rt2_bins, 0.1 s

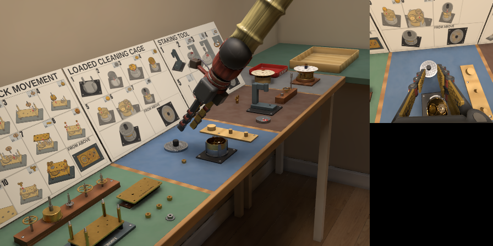R 788 134 88, 57 -19 -80, -30 -95 1, 34. Base. Camera 367 1272 562, 33 -87 -37, -94 -33 -5

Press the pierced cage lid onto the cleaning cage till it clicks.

0 133 128 124 128 125 127 189 128 128 128
